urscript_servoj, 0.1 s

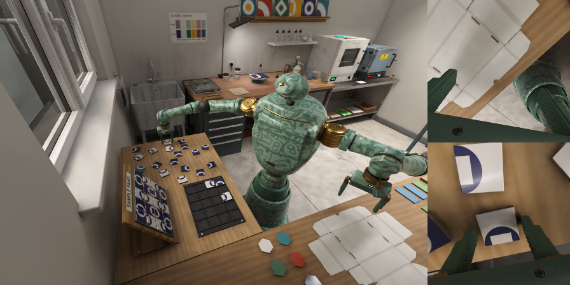R joints 59 74 -52 50 114 -100 -55, 411 -692 21, 0 0 -100, 85 -53 0, 61. L joints 95 89 -62 121 159 -143 91, 346 425 229, 0 0 -100, 0 -100 0, 110. Torso joints 292. Base. Camera 1080 282 847, -63 -51 -59, -64 77 2
servoj([1.0350, 1.2998, -0.9066, 0.8770, 1.9859, -1.7433, -0.9520]) # right
rq_move(114) # right
servoj([1.6621, 1.5538, -1.0882, 2.1189, 2.7739, -2.4945, 1.5804]) # left
rq_move(0) # left
set_torso([0.292])
set_base([0.000, 0.000, 0.0000])

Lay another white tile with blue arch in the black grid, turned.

servoj([1.0317, 1.2955, -0.9067, 0.8720, 1.9819, -1.7363, -0.9561]) # right
set_base([0.000, 0.000, -0.0001])
